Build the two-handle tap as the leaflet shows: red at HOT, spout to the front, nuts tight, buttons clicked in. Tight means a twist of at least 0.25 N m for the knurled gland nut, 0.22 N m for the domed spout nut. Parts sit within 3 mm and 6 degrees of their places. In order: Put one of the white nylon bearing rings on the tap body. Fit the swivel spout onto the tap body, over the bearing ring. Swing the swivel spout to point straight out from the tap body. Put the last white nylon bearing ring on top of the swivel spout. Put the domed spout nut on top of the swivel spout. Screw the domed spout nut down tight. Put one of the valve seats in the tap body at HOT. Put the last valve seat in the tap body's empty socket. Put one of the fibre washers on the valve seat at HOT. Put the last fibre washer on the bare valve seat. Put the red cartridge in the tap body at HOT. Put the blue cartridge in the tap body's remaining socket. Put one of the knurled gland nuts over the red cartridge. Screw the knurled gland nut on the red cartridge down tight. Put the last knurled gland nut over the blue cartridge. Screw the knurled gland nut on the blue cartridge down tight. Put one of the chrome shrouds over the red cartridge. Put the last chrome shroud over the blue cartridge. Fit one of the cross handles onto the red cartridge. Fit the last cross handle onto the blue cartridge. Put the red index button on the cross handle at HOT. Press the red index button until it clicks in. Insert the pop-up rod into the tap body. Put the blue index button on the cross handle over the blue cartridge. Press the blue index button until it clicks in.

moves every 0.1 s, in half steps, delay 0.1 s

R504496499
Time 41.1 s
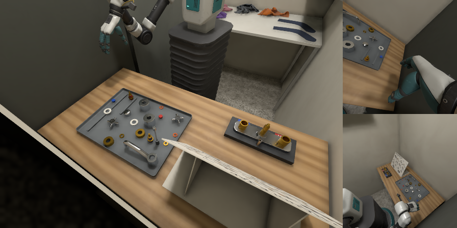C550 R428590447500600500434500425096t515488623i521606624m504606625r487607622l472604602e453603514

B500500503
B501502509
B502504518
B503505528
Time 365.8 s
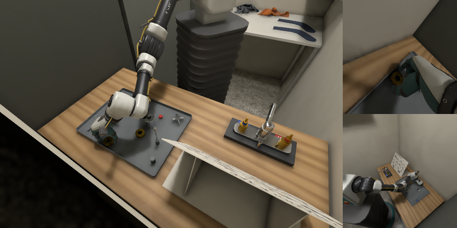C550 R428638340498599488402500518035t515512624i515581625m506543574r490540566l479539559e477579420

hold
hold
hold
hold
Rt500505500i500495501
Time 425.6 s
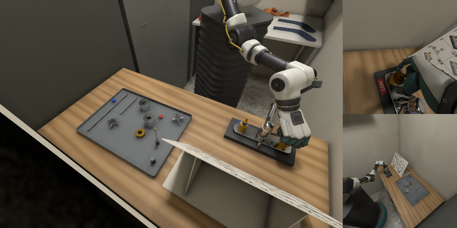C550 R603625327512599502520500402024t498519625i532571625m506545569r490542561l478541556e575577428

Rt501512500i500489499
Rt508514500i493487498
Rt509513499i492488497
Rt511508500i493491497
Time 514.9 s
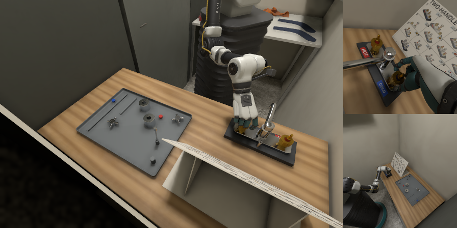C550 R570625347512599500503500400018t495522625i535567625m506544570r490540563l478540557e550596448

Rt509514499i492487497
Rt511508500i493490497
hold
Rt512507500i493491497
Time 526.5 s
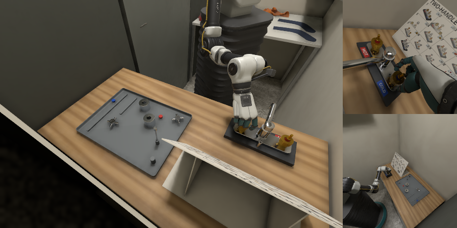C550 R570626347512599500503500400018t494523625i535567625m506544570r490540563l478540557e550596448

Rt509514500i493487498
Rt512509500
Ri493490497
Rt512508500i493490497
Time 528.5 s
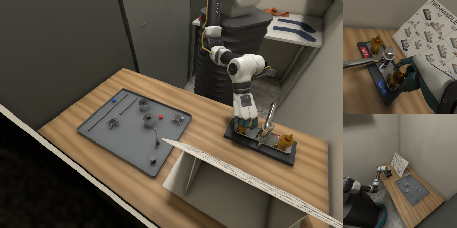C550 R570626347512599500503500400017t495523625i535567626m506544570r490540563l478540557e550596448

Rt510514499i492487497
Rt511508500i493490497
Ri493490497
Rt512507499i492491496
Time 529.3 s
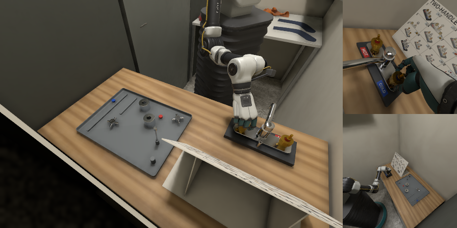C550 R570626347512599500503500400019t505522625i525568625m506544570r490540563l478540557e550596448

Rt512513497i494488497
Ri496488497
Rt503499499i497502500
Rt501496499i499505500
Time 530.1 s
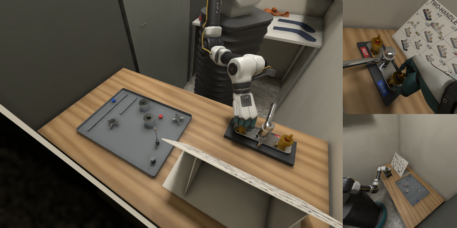C550 R570626347512599500503500400029t511516624i519575625m506544570r490540563l478540557e550596449

Rt486509500i513491500
Rt495510500i505491499
Rt505512500i497489498
Rt510513499i493487497
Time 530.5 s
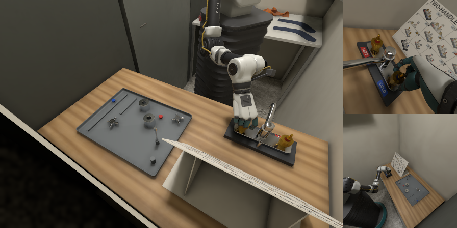C550 R570626347512599500503500400014t495526625i534565625m506544570r490540563l478540557e550596448

Rt511509500
Rt511508500i493490497
Rt511508500i492491497
Rt513508499i491491497
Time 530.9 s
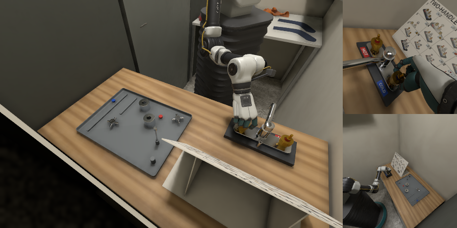C550 R570626347512599500503500400013t499526625i532564625m506544570r490540563l478540557e550596448

Rt513508499i490491497
Rt514510498i490490497
Rt514511497i491489496
Rt513513497i493488496
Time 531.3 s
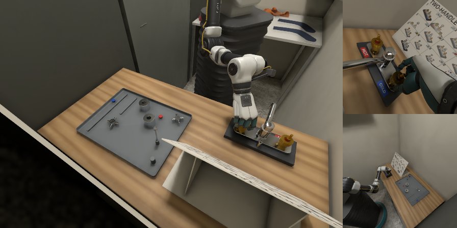C550 R570626347512599500503500400021t506521625i523569626m506544570r490540563l478540557e550596448

Rt511514497i495488497
Rt504500500i496501500
Rt501497500i498503500
Rt500496500i500504500
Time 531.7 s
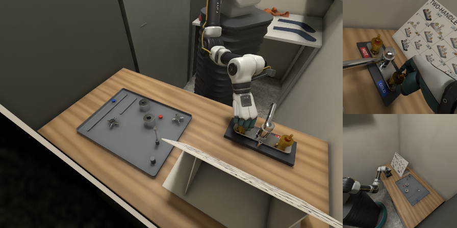C550 R570626347512599500503500400025t515518625i515572626m506544570r490540563l478540557e550596449

Rt496497500i504502500
Rt489500500i512500500
Rt483505500i517495500
Rt483509500i516492500
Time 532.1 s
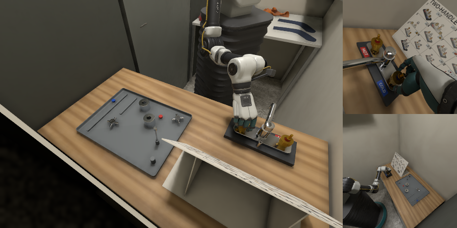C550 R570626347512599500503500400028t508516625i523574626m506544570r490540563l478540557e550596448

Rt491510499i508491499
Rt501512500i499490499
Rt508513500i493487498
Rt509512499i492487497
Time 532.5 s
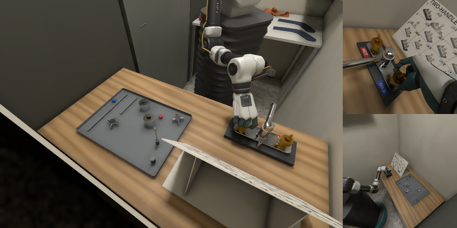C550 R570626347512599500503500400012t497527625i533564625m506544570r490540563l478540557e550596448

Rt511508500i494490497
R501498502t511507500i493490497
Rt513507500i492491497
Rt513508499i491491497
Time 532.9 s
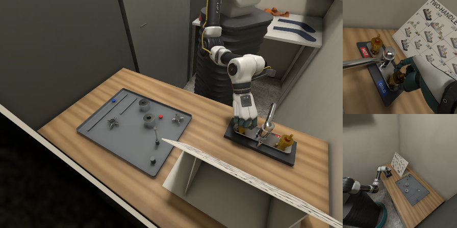C550 R570626347512599500503500400015t500525625i530565626m506544570r490540563l478540557e550596448

Rt514509498i491491496
Rt514510497i491490496
Rt513512497i492489496
Rt511513497i494488497
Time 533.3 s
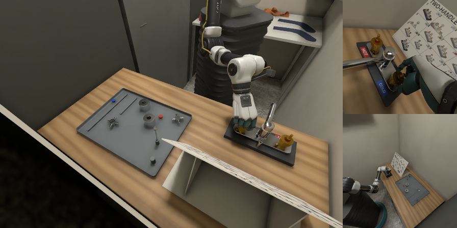C550 R570626347512599500503500400021t509520625i521569625m506544570r490540563l478540557e550596448

Rt509514497
Rt503509498i499492498
Rt501501499i499500500
Rt500496500i499505500
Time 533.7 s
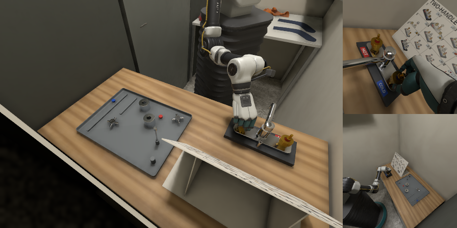C550 R570626347512599500503500400023t515519625i515570625m506544570r490540563l478540557e549596449

hold
Ri500503500
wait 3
Rt500501500i500501500m500500502r500500501l500500501
Ri500502500m500499504r500500502l500500502
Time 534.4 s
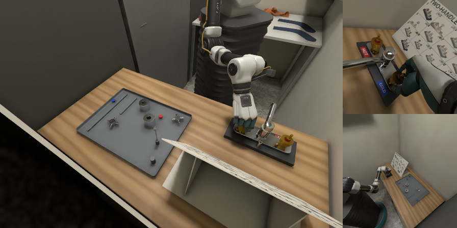C550 R570626347512599500503500400029t515516625i515575625m506544571r490540563l478540557e550596448

Rr500500502
Rt500506500i500495500r500500502l501499502
Ri500495500
Rt500506500i500495500
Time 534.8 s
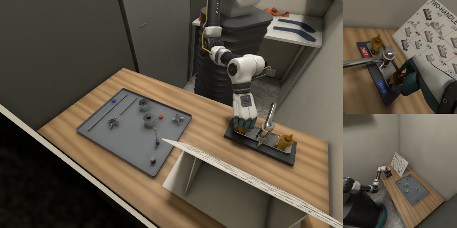C550 R570626347512599501503500400024t515519625i515573625m506543574r490540566l479539559e550596448

Rt500500499i500495500
Rt500504499i500497500
Rt500509499i501493499m500500498r500501498l500500499
Rt501514498i502490498m500500497r500500497l500500497
Ri501490498m500500497l501500497
Rt501514497i501488497m500500497r500500497
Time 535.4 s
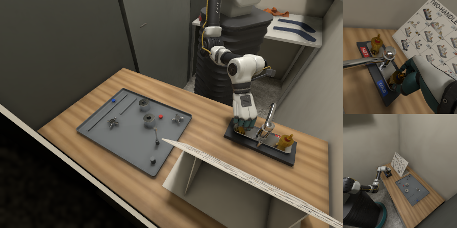C550 R570626347512599500503500400022t515520625i515571625m507543571r490540563l479539557e550596448

Rm500500497r500500497l501501498
Rm500500497l500500498
Rm500500497r500500497l500500498
Rm500500497l500500498
Rm500500497r500501497l500501498
hold
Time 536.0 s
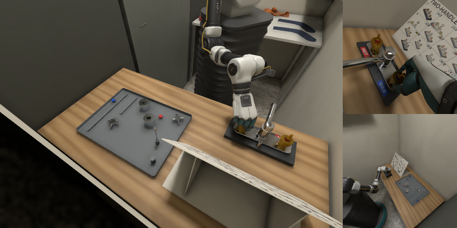C550 R570626347512599500503500400022t515520624i515571625m507543566r491540559l479540554e550596448

Rm500501498l500501498
Rm500501498r499501499
hold
hold
Rm500501499r500501499l500501499
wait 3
Rt501506499i501494499m500500501r500500501l500500501
Rt500496500i500504500m500500502r500499502l500499502
Rt498496500i502505500m500499503r500499503
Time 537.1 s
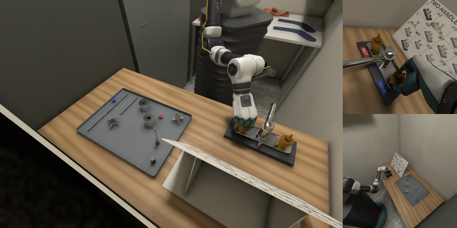C550 R570626347512599500503500400023t515520624i515571625m507545563r490542557l478542551e550596448

Rt491498500i508503500m500499503l501499502
Rt485502500i515498500r500500502
Rt482507500i517493500m500500502r500500502l501500502
Rt488509500i512491500
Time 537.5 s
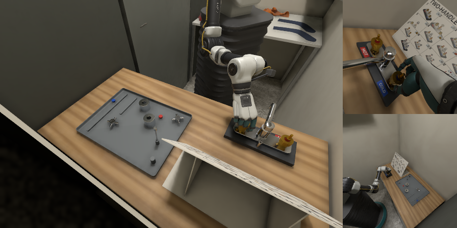C550 R570626347512599500503500400027t506517625i523574625m507544566r490541559l479541553e550596448

Rt497511500i503490499
Rt506513500i495488498m500500501r500500501
Rt509514499i492487497
Rt511509500i493490497m500500501l500500501
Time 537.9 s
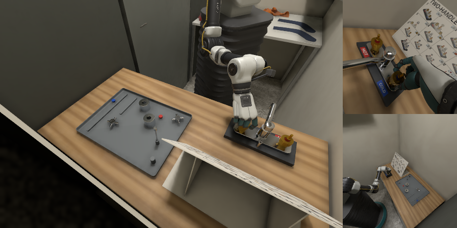C550 R570626347512599500503500400012t496527625i533564625m507544567r490541561l479541555e550596448

Rt511508500i493490497r500500501
Rt513508500i493491497m500500501
Rt513508499i492491497
Rt514509498i491491496
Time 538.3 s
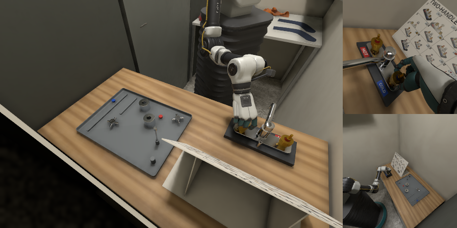C550 R570626347512599500503500400014t498526625i530566625m507544568r490541562l478541556e550596448

Rt515510498i491490497
Rt515511498i492489497
Rt513513497i493489497
Rt511514497
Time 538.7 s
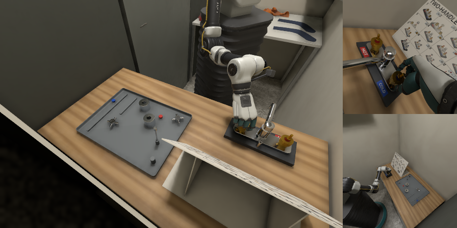C550 R569626347512599500503500400021t507521625i521570625m507544569r490541562l478541556e549596449

Rt505499500i497501500
Rt503496500i499504500
Ri500505500
Rt496498500i505503500
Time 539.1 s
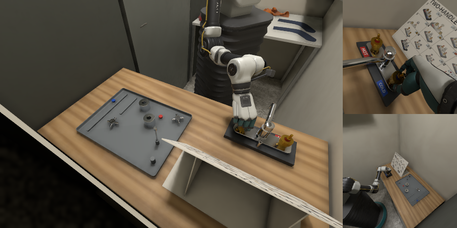C550 R570626347512599500503500400026t514517625i515573625m507544569r490541562l478541556e550596449

Rt488502500i512499500
Rt482506500i517494500
Rt484508499i515492500
Rt493510499i507491499
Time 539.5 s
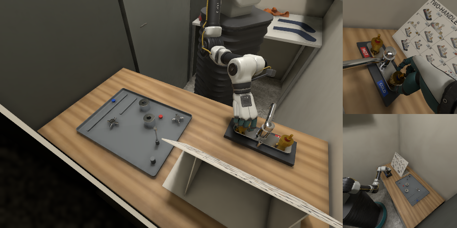C550 R570626347512599500503500400026t502518625i527573625m507544569r490541562l478541556e550596448

Rt503512500i498489499
Rt509514500i493487497
Rt511509501i493489498
Rt511508500i493490497
